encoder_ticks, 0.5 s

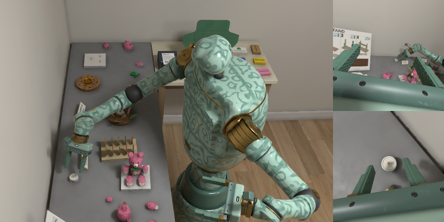R joints 57 14 -43 61 -145 73 -46, 656 -83 63, 38 47 -80, 77 -64 -1, 58. L joints -42 48 81 126 153 -65 157, 329 423 412, 80 -59 -8, -59 -80 5, 110. Torso joints 341. Base. Camera 723 939 1363, -31 -65 -69, -93 37 7
2697,2208,1560,2746,402,2879,1528,58,1571,2592,2965,3487,3792,1308,3838,110,341,0,0,2048

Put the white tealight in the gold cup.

2708,2155,1542,2620,444,2792,1498,58,1571,2592,2964,3487,3792,1308,3838,110,341,0,0,2048
